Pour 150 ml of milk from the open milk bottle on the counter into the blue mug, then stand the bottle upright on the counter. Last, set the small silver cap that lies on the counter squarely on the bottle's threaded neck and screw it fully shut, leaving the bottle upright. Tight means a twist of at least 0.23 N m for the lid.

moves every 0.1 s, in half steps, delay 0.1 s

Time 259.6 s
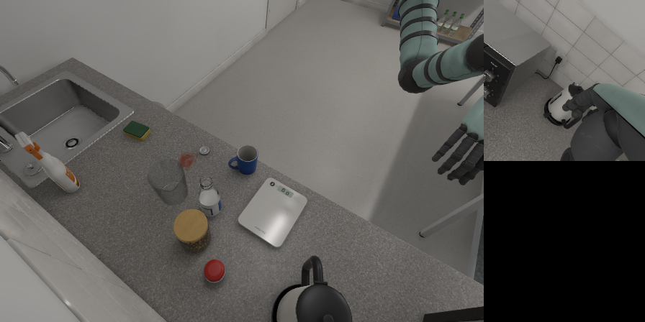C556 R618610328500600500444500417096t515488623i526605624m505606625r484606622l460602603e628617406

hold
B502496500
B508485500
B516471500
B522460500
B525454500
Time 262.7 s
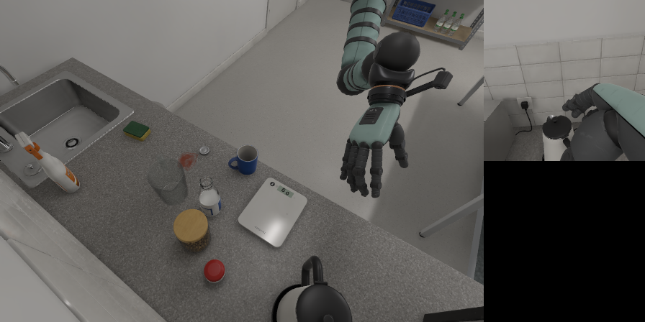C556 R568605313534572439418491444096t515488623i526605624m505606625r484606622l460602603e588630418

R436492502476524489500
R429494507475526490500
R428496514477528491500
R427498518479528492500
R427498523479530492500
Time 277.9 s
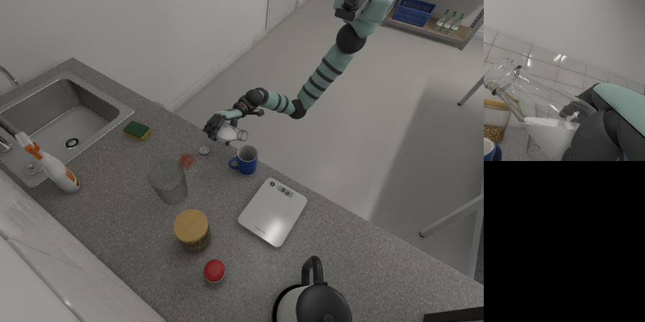C556 R480688402467556424439426472056t515507626i525591628m505564626r487577621l463590608e569724483

R498512499512500511500i502492501m500491497l497496501
R498506499508500507500i502493501l497496501
Ri502493501r500498500l496497501
R499498502502500501500i502492501r500496500l496498500
Ri503492501r500497500l496497500
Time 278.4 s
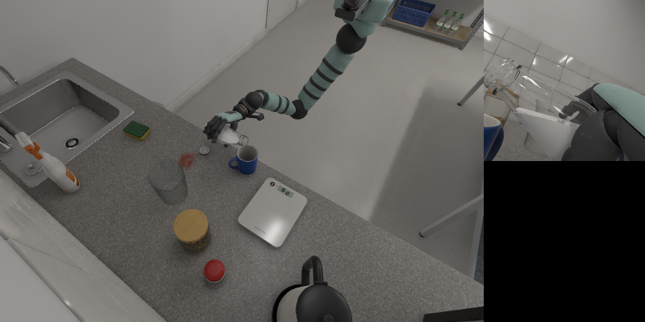C556 R480690402463558427444424468055t516507626i524591628m505564626r486578622l463590608e570724483

Rt500525500i503493501r500503500l495497500
Rt501532495i499487500m500486495r500495499l501492502
hold
Rt501532495i499488500m500485495r500496500l501493502
Rt501533493i499487498m500481494r500497500
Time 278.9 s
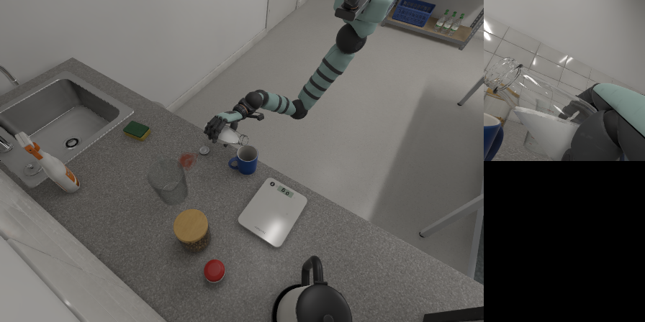C556 R480690402463558427444424468047t517512625i524585627m505563626r487574621l464586609e570724483

hold
Rt500531494m500482494r500496500
hold
hold
Rt500537491i499489498m500475493r500496499l500497501
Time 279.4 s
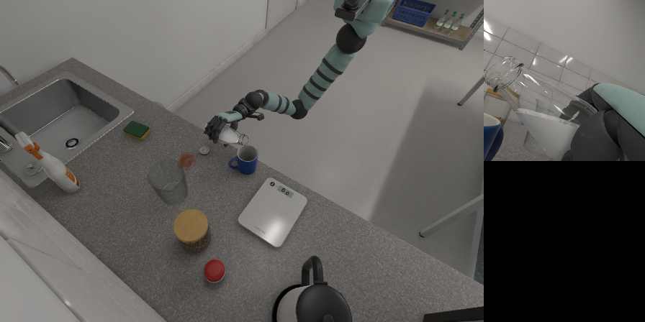C556 R480690402463558427444424468042t518513624i523577625m505562626r487571621l464585609e570724483

hold
hold
Rt500539491i500493499m500474490r500496500l500499500
hold
hold
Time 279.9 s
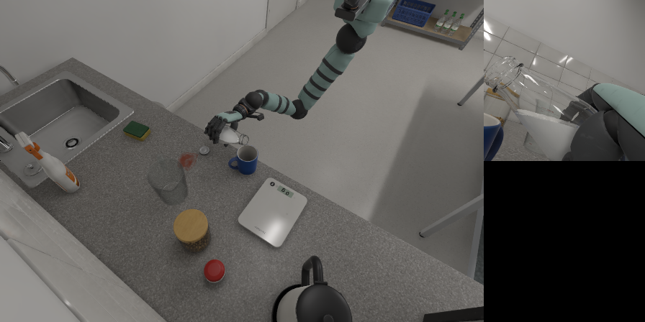C556 R480690402463558427444424468040t518512623i523572624m505562629r487569622l464584609e570724483

Rt501540490i500493499r500495499l500498500
hold
hold
Rt500540491l500498500
hold
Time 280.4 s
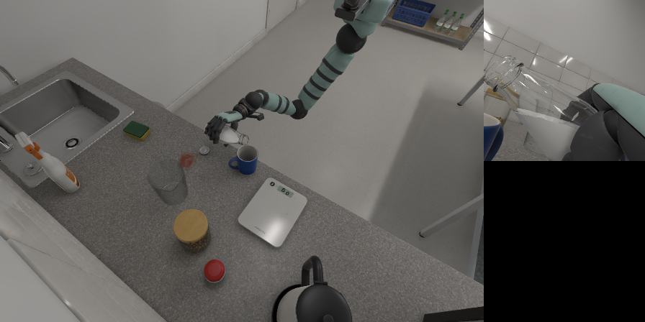C556 R480690402463558427444424468039t519512623i523571624m505562629r487568622l465582609e570724483

hold
Rl500498500
hold
hold
Rl500497500
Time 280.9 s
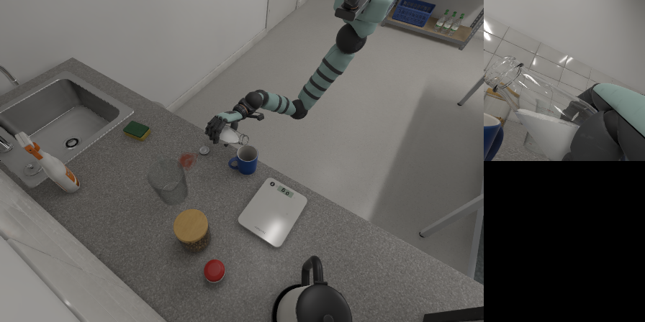C556 R480690402463558427444424468040t518512623i523571624m505562629r487568622l465580609e570724483

hold
hold
Rl500497500
hold
hold
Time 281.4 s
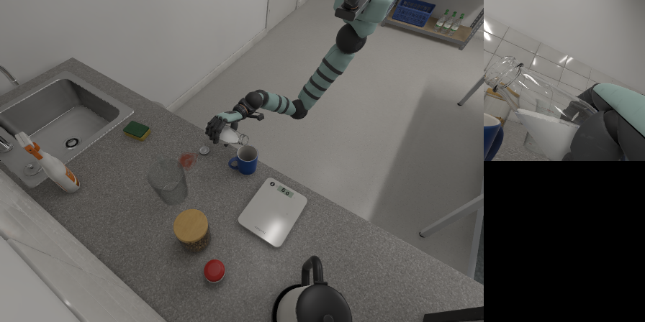C556 R480690402463558427444424468039t519512623i523571624m505562629r487568621l465578609e570724483

Rl500497500
hold
hold
Rr500496499l500496501
hold
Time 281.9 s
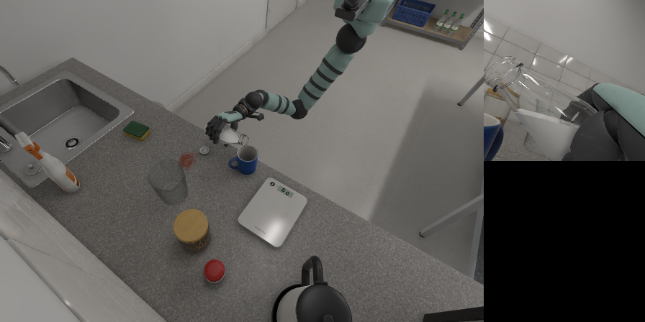C556 R480690402463558427444424468039t519512623i523571624m505561629r487568621l465578609e570724483

hold
Rl500498500
hold
hold
hold
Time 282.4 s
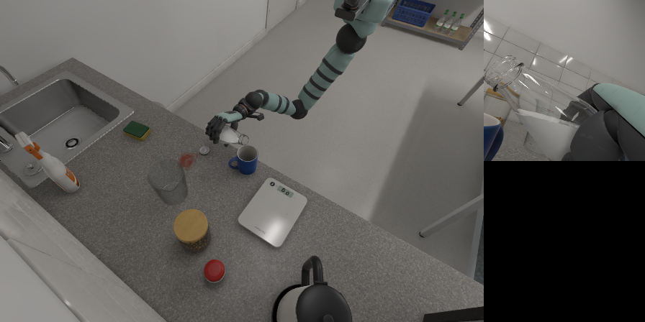C556 R480690402463558427444424468039t519512623i523571624m505561629r487568621l465578609e570724483

hold
hold
hold
R497500498505500503500
R494502499508500507500
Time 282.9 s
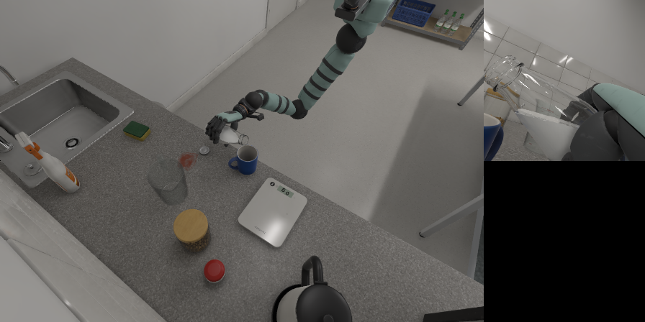C556 R480691402462558428444424467039t519512623i523571624m505561629r487568621l465578609e570724483

R496500500508500509500
R497496501508500509500
R497494501508500509500
R497494501508500509500
R499494502509500508500
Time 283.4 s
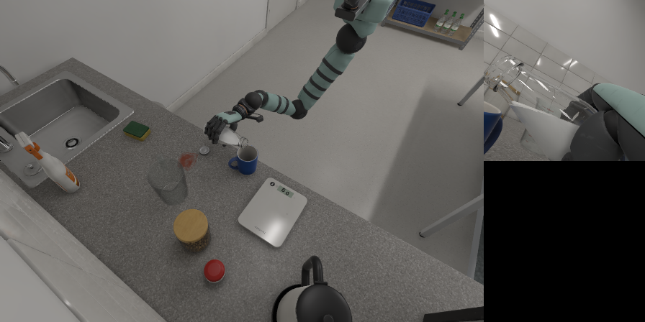C556 R478691402457560433452421461039t519512623i523571624m505561629r487568621l465578609e569724483

R499492502509500508500
R497490501507500508500
R497490501507500508500
R500490500509500508500
R500488500509500508500
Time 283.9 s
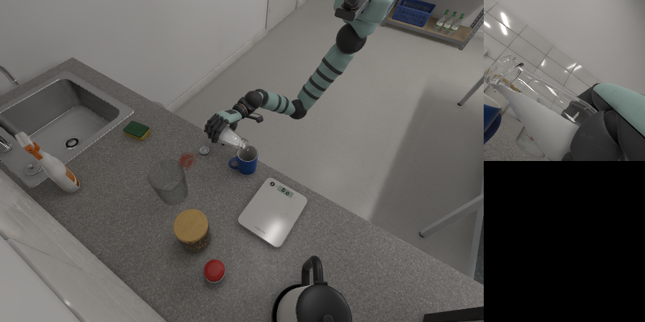C556 R478689403452561437459421455039t519512623i523571624m505561629r487568621l465578609e568724483

hold
R500494500503500502500
hold
R500496500502500501500
R498496499
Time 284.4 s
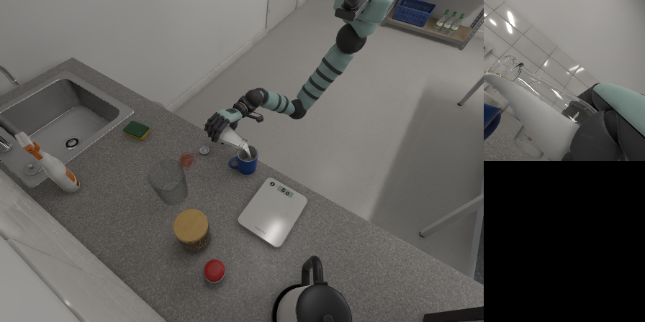C556 R478688403450561438461420454039t519512623i523571624m505561629r487568621l465578609e568723482

R500496500502500501500
R500494500
R500494500502500501500
hold
R498496499502500501500
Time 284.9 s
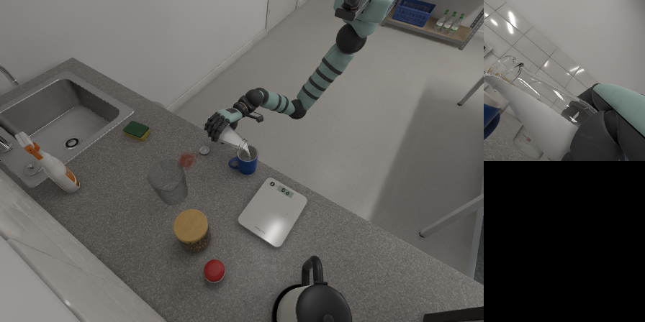C556 R478688403449560438462420454039t519512623i523571624m505561629r487568621l465578609e568723482

R499496502503500502500
hold
R500496500
R501496498502500501500
hold
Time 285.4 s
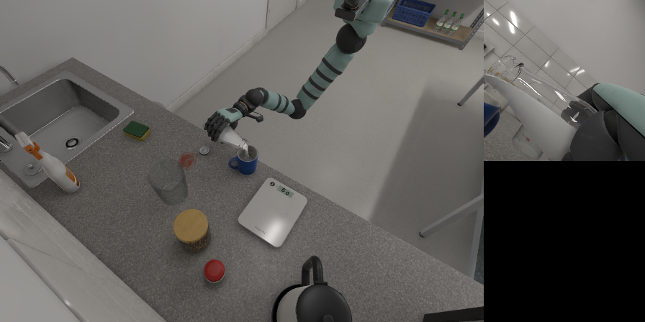C556 R478687403448560439463420452039t519512623i523571624m505561629r487568621l465578609e568723482

R500496500502500501500
hold
R498494499502500501500
R498494499503500502500
hold
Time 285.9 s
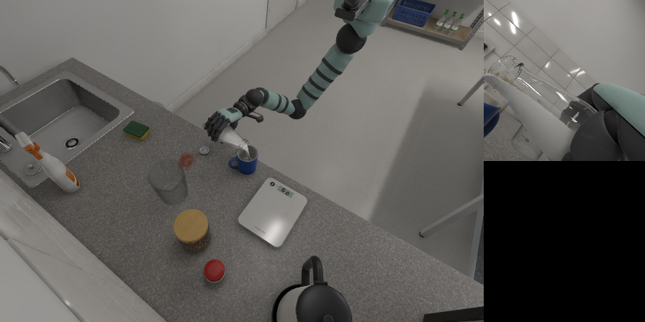C556 R478687403447560440464420451039t519512623i523571624m505561629r487568621l465578609e567723482

hold
R500496500502500501500
hold
R500496500502500501500
hold
